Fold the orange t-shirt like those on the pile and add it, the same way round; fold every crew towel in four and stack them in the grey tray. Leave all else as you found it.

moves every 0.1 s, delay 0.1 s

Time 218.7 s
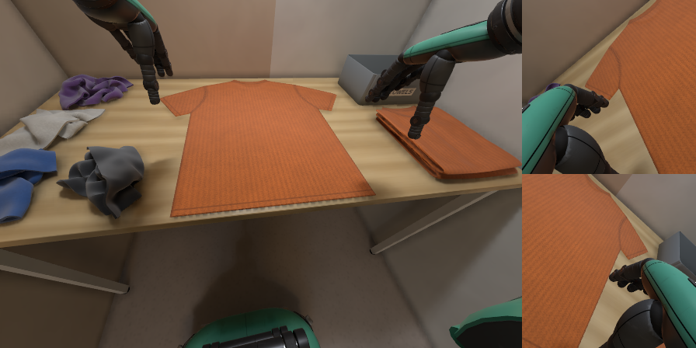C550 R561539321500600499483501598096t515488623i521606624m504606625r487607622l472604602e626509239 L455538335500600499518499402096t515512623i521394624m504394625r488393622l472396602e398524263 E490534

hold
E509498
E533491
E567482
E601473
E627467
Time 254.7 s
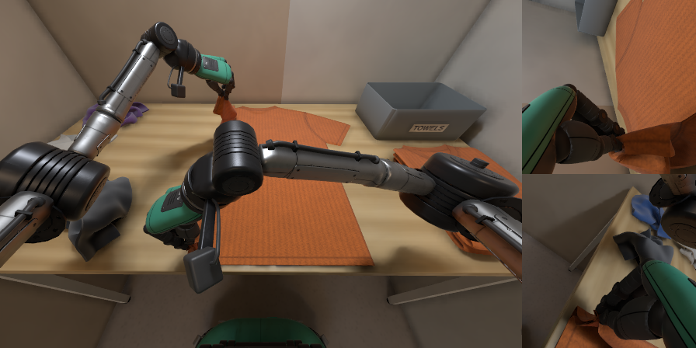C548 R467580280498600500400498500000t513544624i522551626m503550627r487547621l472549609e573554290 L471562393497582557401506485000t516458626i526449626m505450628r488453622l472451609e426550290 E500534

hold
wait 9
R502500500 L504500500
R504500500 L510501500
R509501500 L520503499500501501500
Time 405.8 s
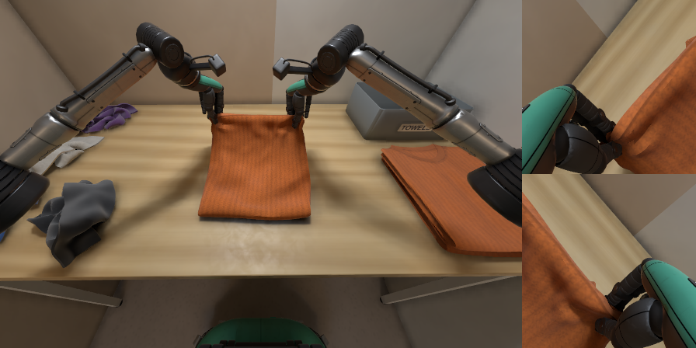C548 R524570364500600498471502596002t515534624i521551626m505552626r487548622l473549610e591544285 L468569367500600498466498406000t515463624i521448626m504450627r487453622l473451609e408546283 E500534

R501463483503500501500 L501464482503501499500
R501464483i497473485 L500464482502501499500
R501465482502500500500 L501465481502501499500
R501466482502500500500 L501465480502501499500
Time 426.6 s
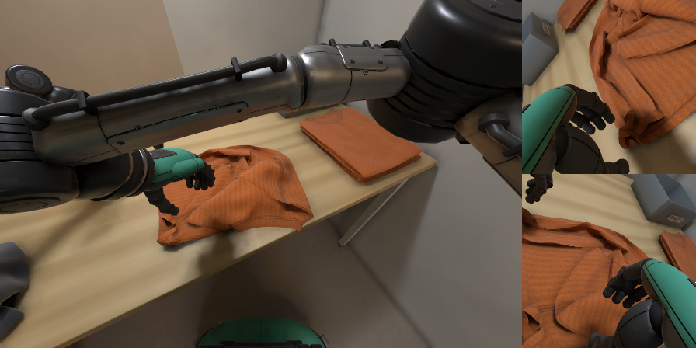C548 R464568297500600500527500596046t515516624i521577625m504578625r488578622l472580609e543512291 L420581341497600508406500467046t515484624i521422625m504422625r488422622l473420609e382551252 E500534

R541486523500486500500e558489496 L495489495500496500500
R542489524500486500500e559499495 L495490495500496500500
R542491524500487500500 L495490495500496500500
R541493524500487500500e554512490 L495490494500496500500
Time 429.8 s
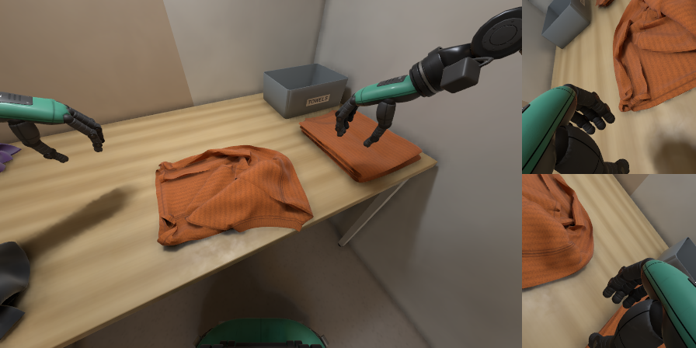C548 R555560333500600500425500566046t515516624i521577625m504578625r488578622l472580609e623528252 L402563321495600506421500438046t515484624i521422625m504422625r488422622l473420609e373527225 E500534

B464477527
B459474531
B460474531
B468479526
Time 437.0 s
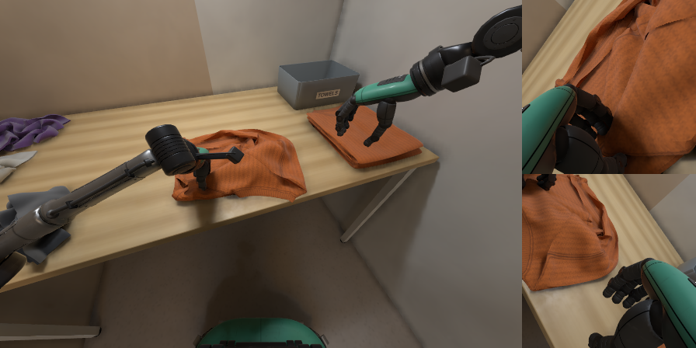C548 R555560333500600500425500566046t515516624i521577625m504578625r488578622l472580609e623528253 L461594328490599499511500401031t515477624i521429625m504431625r488431622l473429609e396567263 E500534

Lt500496500m500505500r500506500l500505500
Lt500495500i500504500m500505500r500506500l500504500
Lt500495500i500504500m500505500r500506500l500504500
Lt500495500i500504500m500505500r500506500l500504500
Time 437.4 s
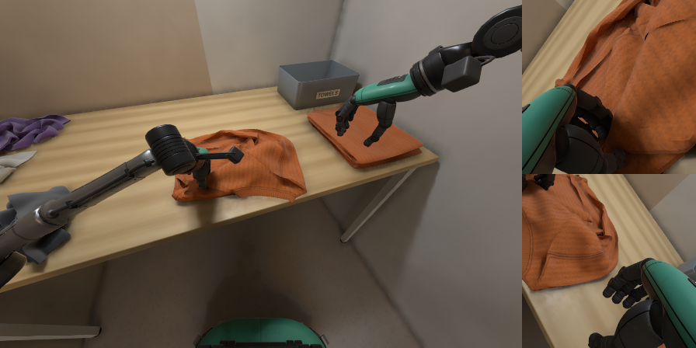C548 R555560333500600500425500566046t515516624i521577625m504578625r488578622l472580609e623528253 L461594328490599499511500401020t515471624i521434625m504438625r488439622l473436609e396567263 E500534

Lt500495500i500504500m500505500r500506500l500504500
Lt500495500i500504500m500505500r500506500l500504500
Lt500495500i500504500m500505500r500506500l500504500
Lt500495500i500504500m500506500r500506499l500504500
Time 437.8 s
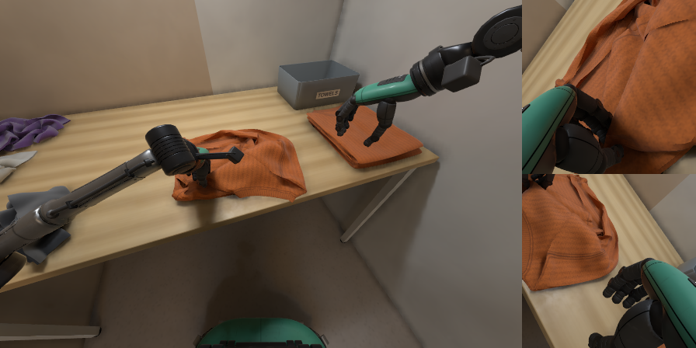C548 R555560333500600500425500566046t515516624i521577625m504578625r488578622l472580609e623528253 L461594328490599499511500401009t515466625i521439625m504444626r488446622l473441609e396567263 E500534

Lt500495500i500504500m500506500r500505499l500504500
Lt500494499i500505500m500506499l500505500
Lt500493500i500505500m500505499l500505500
Li500506500l500505500
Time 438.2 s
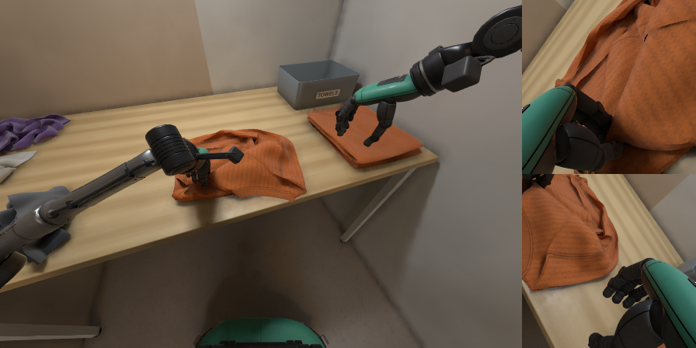C548 R555560333500600500425500566046t515516624i521577625m504578625r488578622l472580609e623528253 L461594328490599499511500401001t515462625i521442626m504449626r488452621l472445609e396567263 E500534

Lt500497499i500507499
Li500509498
Lt500493498i499506498
Lt502475492i498511496m501507496
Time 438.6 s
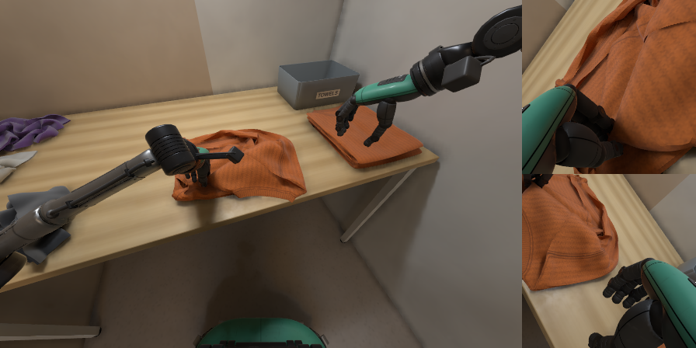C548 R555560333500600500425500566046t515516624i521577625m504578625r488578622l472580609e623528253 L461594328490599499511500401000t515464626i522447626m504450627r488453621l472451609e396567263 E500534

Lt504460481i498518491m501512493
Lt507451471i498525487m502515491
hold
hold
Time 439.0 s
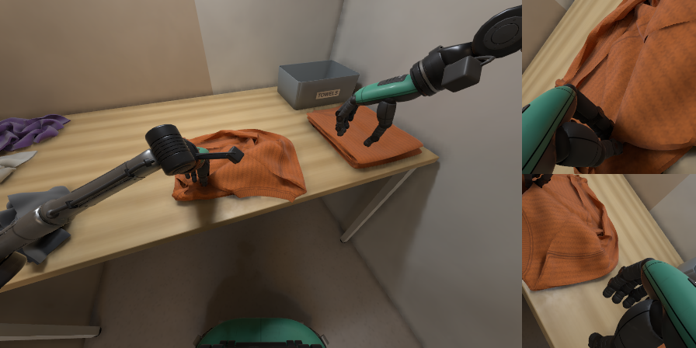C548 R555560333500600500425500566046t515516624i521577625m504578625r488578622l472580609e623528253 L461594328490599499511500401000t516461626i519446626m506449627r488453621l472451609e396567263 E500534

hold
Lm503513492
hold
hold
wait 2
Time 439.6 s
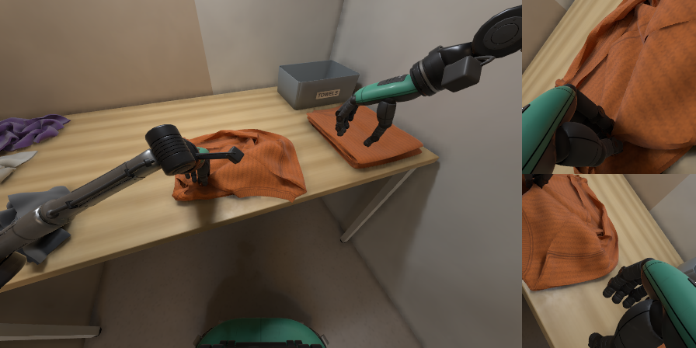C548 R555560333500600500425500566046t515516624i521577625m504578625r488578622l472580609e623528253 L461594328490599499511500401000t516460626i521446626m503452626r488454621l472451609e396567263 E500534

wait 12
L500497500
L501493499
L503486499
L505481499
L508478500
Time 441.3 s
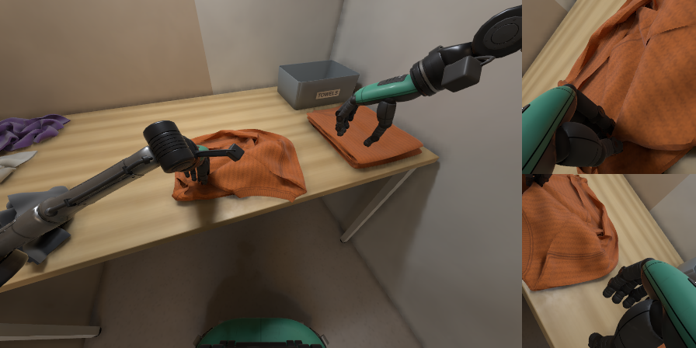C548 R555560333500600500425500566046t515516624i521577625m504578625r488578622l472580609e623528253 L462592328490599499511500401000t516460626i521446626m503452626r488453621l472451609e397566264 E500534

L509479499
L512481499
L514483499
L517484499e515494515
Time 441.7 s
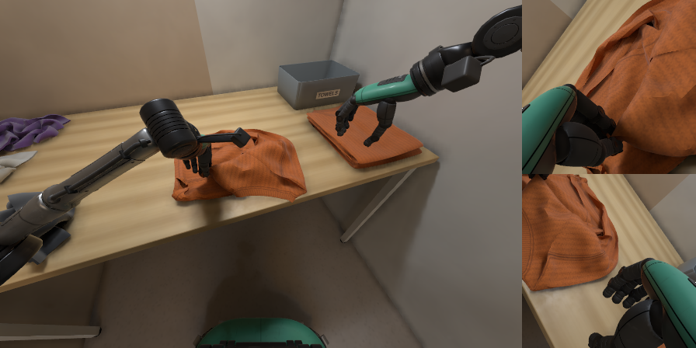C548 R555560333500600500425500566046t515516624i521577625m504578625r488578622l472580609e623528253 L465584328490599499511500401000t516460626i521446626m503452626r488453621l472451609e401565269 E500534

L517486498
L514490498
L510495499
L505497500
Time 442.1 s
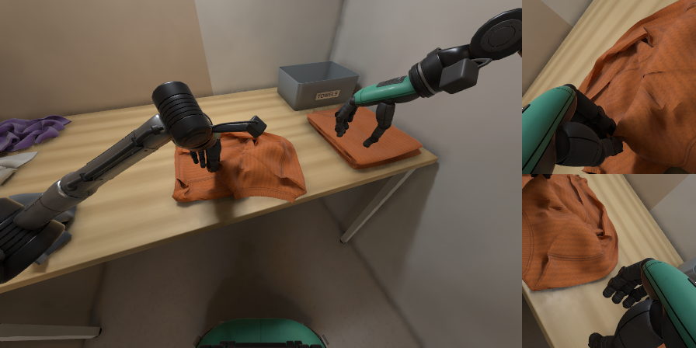C548 R555560334500600500425500566046t515516624i521577625m504578625r488578622l472580609e623528253 L472578327490599499511500401000t516460626i521446626m503452626r488453621l472451609e406564275 E500534

hold
hold
hold
L502498500500501500500
L504497500500503500500
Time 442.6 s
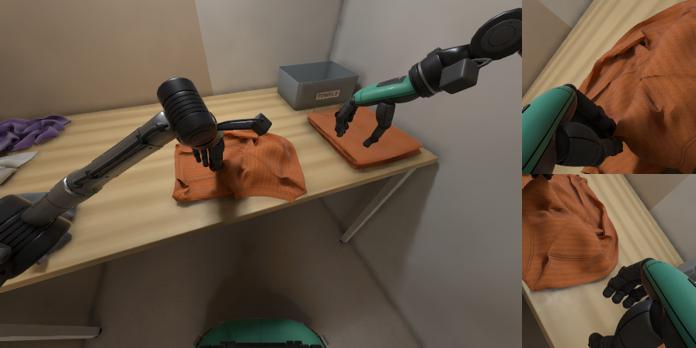C548 R555560334500600500425500566046t515516624i521577625m504578625r488578622l472580609e623528253 L473578327490599499511500401000t516460626i521446626m503452626r488453621l472451609e408564276 E500534

L507495501500505500500
L510493501500508500500
L514493501500510500500
L516495500500512500500i498527486
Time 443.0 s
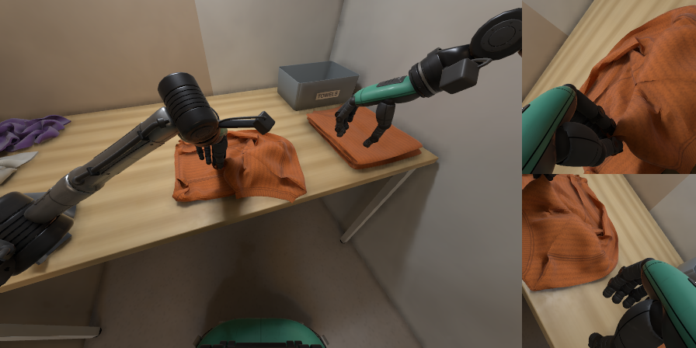C548 R555560334500600500425500566046t515516624i521577625m504578625r488578622l472580609e623528253 L476576328490599500504500400000t516460626i521446626m503452626r488453621l472451609e409563277 E500534

L517497500500513500500t505453472
L517500500500513500500
L517504500500512500500
L518508500500512500500
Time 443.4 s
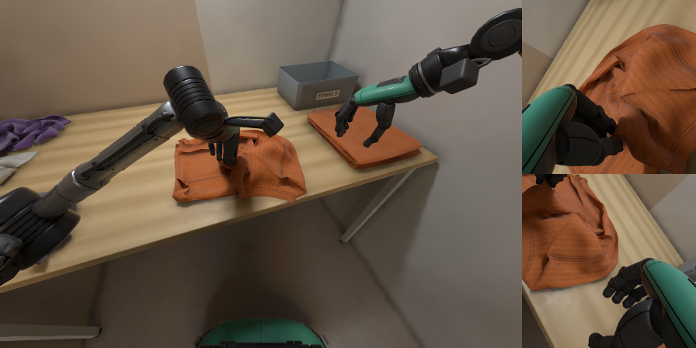C548 R555560334500600500425500566046t515516624i521577625m504578625r488578622l472580609e623528253 L483575328489599501487500401000t517459625i521445627m503453625r488454621l472451609e411563278 E500534

L517511500500512500500
L515514499500511499500
L510516499500507499500
L507517500
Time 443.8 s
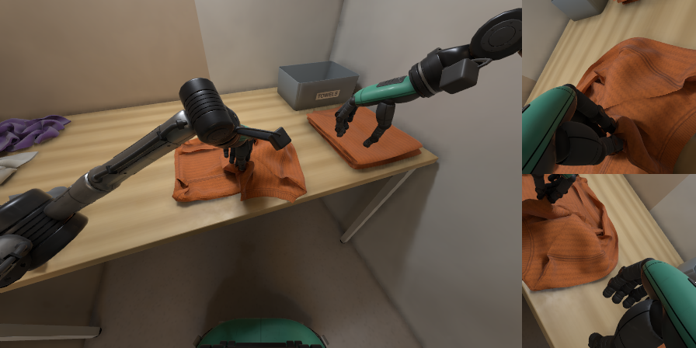C548 R555560334500600500425500566046t515516624i521577625m504578625r488578622l472580609e623528253 L489578328489599503472500404000t518459625i521444627m504454625r488454621l472451609e413564278 E500534

L504514500
L502510500
hold
hold
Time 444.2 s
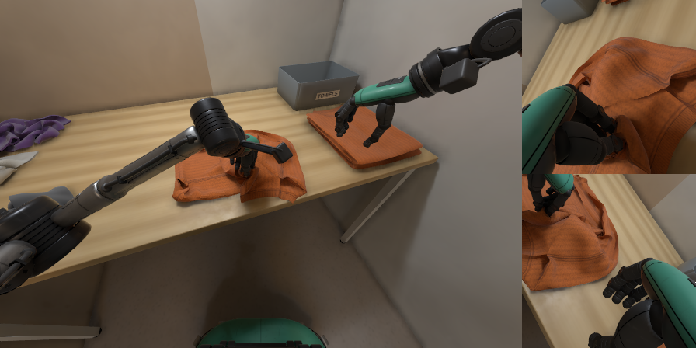C548 R555560334500600500425500566046t515516624i521577625m504578625r488578622l472580609e623528253 L492585328490599503468500405000t518458625i521444627m504454625r488454621l472451609e413567277 E500534

hold
L500500500
R497500500500501500500t500502500m500499500r500497500l500497500 L498497500
R491501500500504500500t500509499i500496500m500497499 L495492500500499500500
R481504500501508499500t500502500i500498500m500498500 L488484500500497500500e494491502
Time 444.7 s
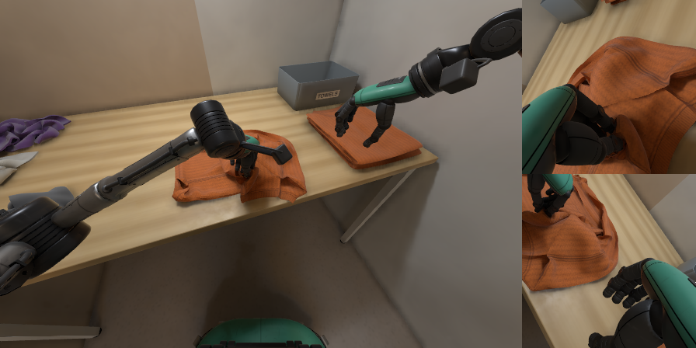C548 R554560334500600500425500566046t515517624i521577625m504578625r488578622l472579609e623528253 L492585328491599503468500405000t518458625i521444627m504454625r488454621l472451609e413567277 E500534

R469507500501512498500t500507499i500497500m500498500 L481477499500495500500e490488502
R461511500502515498500t500498500i500500501 L474478499500494500500e486489497
R458513500502517498500 L469485500500495500500
R459515499502517498500 L466494500
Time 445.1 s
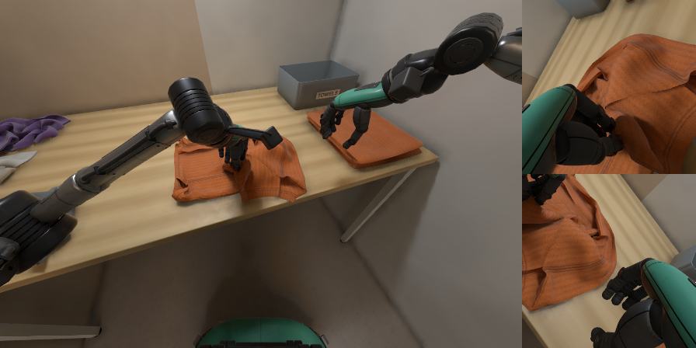C548 R546562334502600501434500575037t515522624i521574625m504575625r488575622l472577609e620527258 L486578328490599503473500404000t518458625i521444627m504454625r488454621l472451609e409563277 E500534

R460519498501517497500i500500499 L464500500
R462521497502517497500 L462503500
R464523497502517497500 L461507500
R471521497501514498500e474499526 L466508500
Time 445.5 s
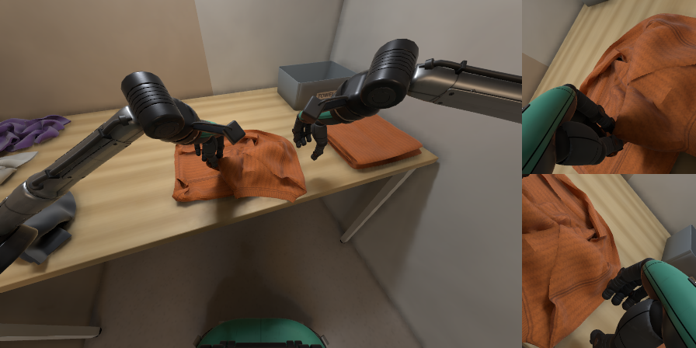C548 R528571333507600503457501590039t515520624i521574625m504575625r488575622l472577609e611527271 L470576328490599503476500403000t518458625i521444627m504454625r488454621l472451609e398562269 E500534

R480516497501510498500 L475507500
R490509499501506499500 L486504500
R496504499 L495501500
hold
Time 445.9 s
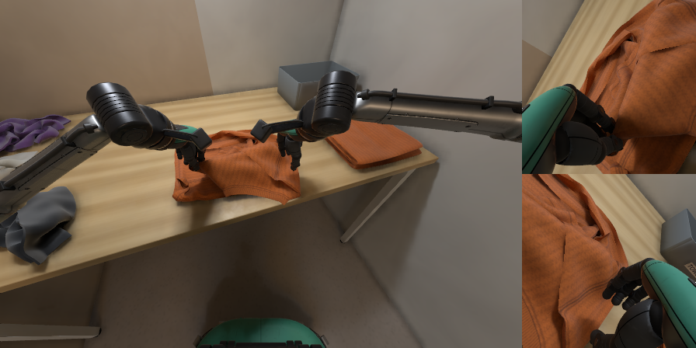C548 R519577332510599503471500596040t515520624i521575625m504575625r488575622l472577609e603527279 L460579328490599503476500403000t518458625i521444627m504454625r488454621l472451609e390560260 E500534

hold
hold
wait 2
R501500500 L500500500
R500503500
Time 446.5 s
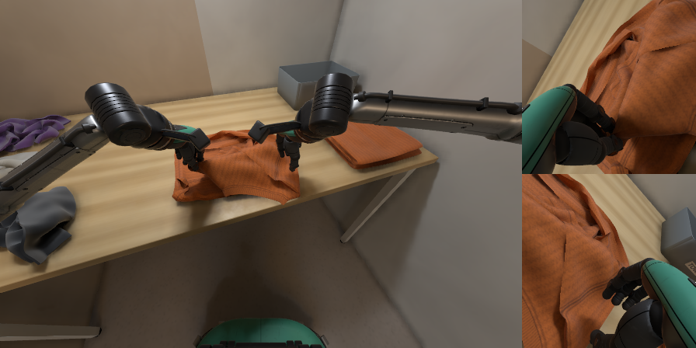C548 R518578332510599503472500596040t515520624i521575625m504575625r488575622l472577609e602527279 L459579328490599503476500403000t518458625i521444627m504454625r488454621l472451609e390560260 E500534

R500507500
R500511500
R500512499
R500511499
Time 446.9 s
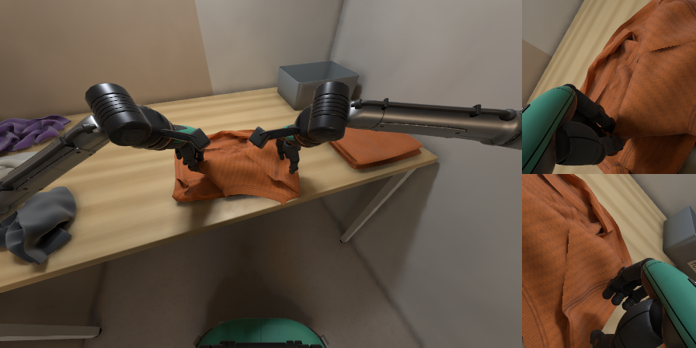C548 R519581332510599503472500596040t515520624i521575625m504575625r488575622l472577609e602528279 L459579328490599503476500403000t518458625i521444627m504454625r488454621l472451609e390560260 E500534

R500508500
R500505500
hold
hold
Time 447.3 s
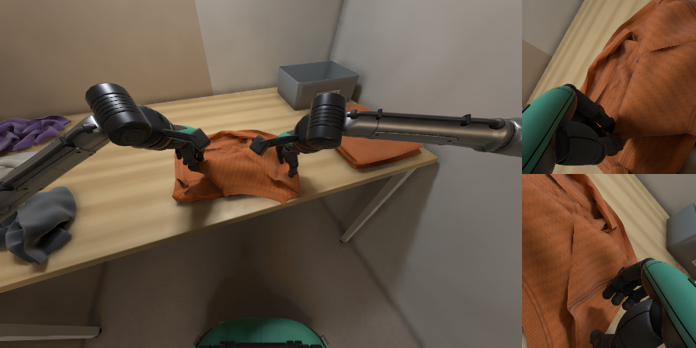C548 R519584332510599503472500596040t515520624i521575625m504575625r488575622l472577609e602530279 L459579328490599503476500403000t518458625i521444627m504454625r488454621l472451609e390560260 E500534

hold
R499499499500502500500
R498499499500505500500
R496500498500509500500
R494500497500512500500
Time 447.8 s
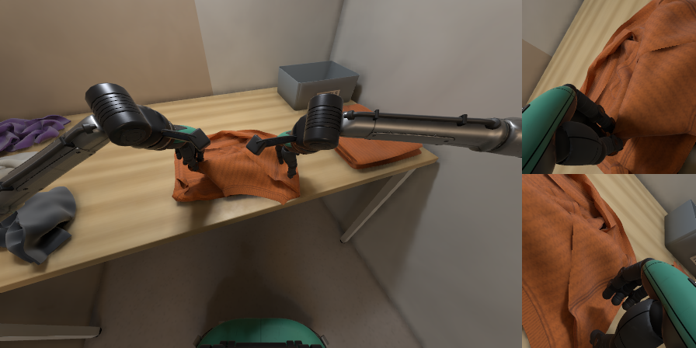C548 R518584332510599502476500597040t515520624i521575625m504575625r488575622l472577609e601530280 L459579328490599503476500403000t518458625i521444627m504454625r488454621l472451609e390560260 E500534

R492501496500515500500
R492502496500517500500e480497513
R493503496500518500500
R494503497500518499500
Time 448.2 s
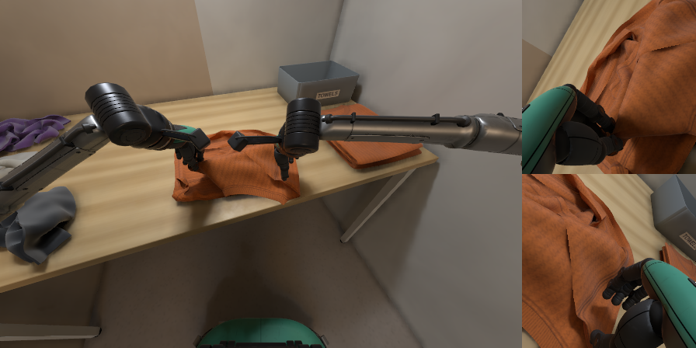C548 R515585330510600500498500600040t515520624i521575625m504575625r488575622l472577609e595530284 L459579328490599503476500403000t518458625i521444627m504454625r488454621l472451609e390560260 E500534

R494503498500517499500
R494506498500516500500
R495514499500511500500
R495521500
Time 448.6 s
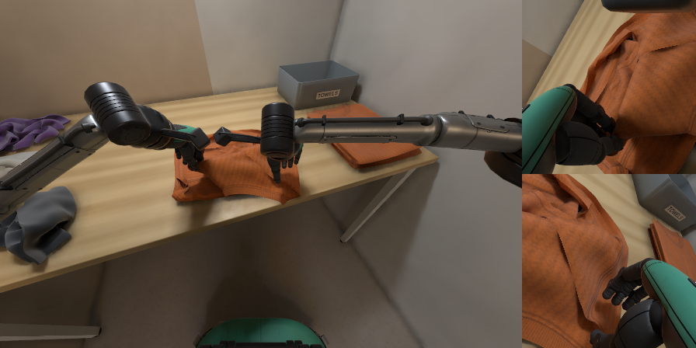C548 R513587329510599498522500598040t515520624i521575625m504575625r488575622l472577609e587530289 L459579328490599503476500403000t518458625i521444627m504454625r488454621l472451609e390560260 E500534

R497521500500501500500
R498516500e496504501
R499508500500500500500
hold
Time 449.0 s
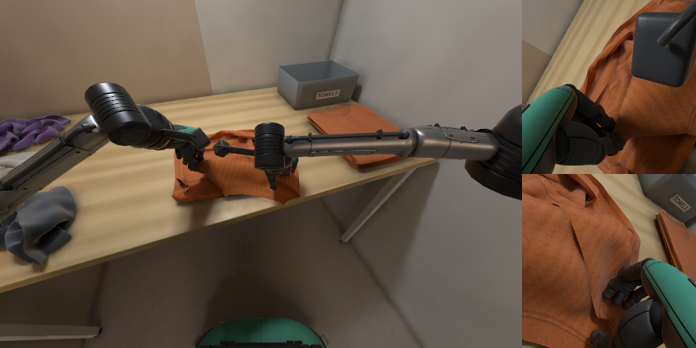C548 R512595330510599498524500597040t515520624i521574625m504575625r488575622l472577609e584534290 L459579328490599503476500403000t518458625i521444627m504454625r488454621l472451609e390560260 E500534

hold
Ri500500501
Rt500502500i500499500m500497500r500497500l500497500
Rt500504500i500496500m500495500r500494500l500495500
R500500500i500495500l500495500
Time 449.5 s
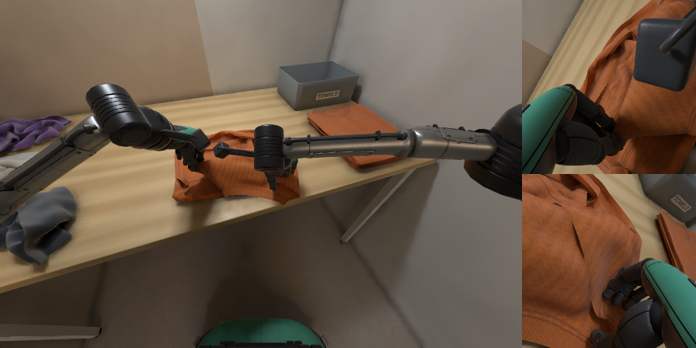C548 R512595330510599498523500597038t515521624i521574625m504573625r488574622l472575609e584534290 L459580328490599503476500403000t518458625i521444627m504454625r488454621l472451609e390560260 E500534

Rt500503500m500495500r500494500l500495500
Rt500503500i500496500m500495500r500494500l500495500
Rt500503500i500495500m500495500r500494500l500495500
Rt500503500i500495500m500495500r500494500l501495500
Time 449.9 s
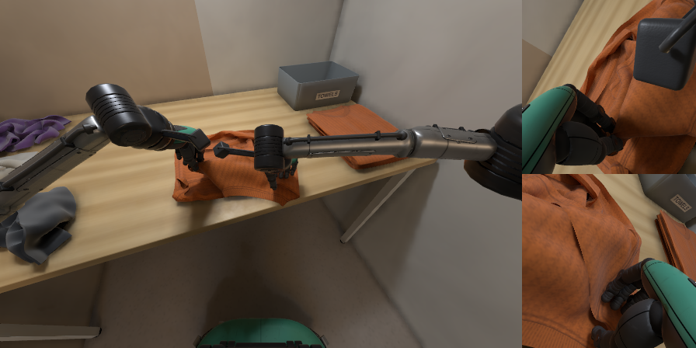C548 R512595330510599498524500597029t515524624i521570625m504568625r488567622l472569609e584534290 L459580328490599503476500403000t518458625i521444627m504454625r488454621l472451609e390560260 E500534

Rt500503500i500495500m500495500r500494500l501495500
Rt500503500i500495500m500495500r500494500l500495500
Rt499504500i500494500m500495500r500494500l500495500
Rt499504500i500494500m500495500r500494500l500495500
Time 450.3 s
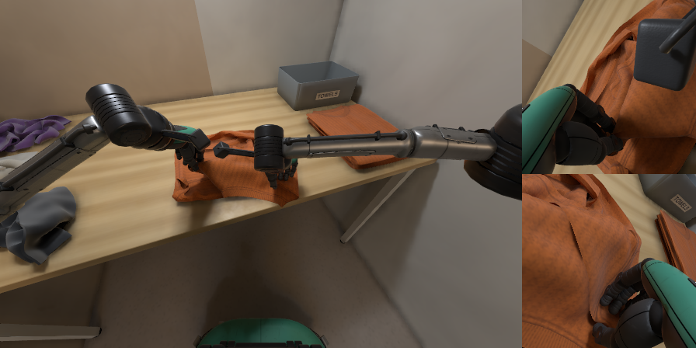C548 R512595330510599498523500597019t516528624i521563626m504561625r488559622l472562609e584534290 L459580328490599503476500403000t518458625i521444627m504454625r488454621l472451609e390560260 E500534

Rt500504500i500494500m500495500r500494499l500495500
Rt500504500i500494500m500495500r500494499l500495500
Rt500504500i500493500m500495500r500494500l500495500
Rt500504500i500493499m500495499l500495500
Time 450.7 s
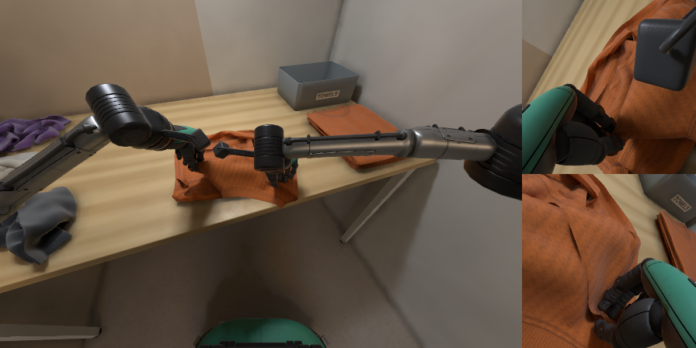C548 R512595330510599498523500597007t515533624i521557626m504555626r488551621l472556609e584534290 L459580328490599503476500403000t518458625i521444627m504454625r488454621l472451609e390560260 E500534

Rt500505500i500493499m500495500r500497500l500495500
Rt500505500i500494499m500495500l500495500
Rt500505500i500495499m500495500
Rt500507500
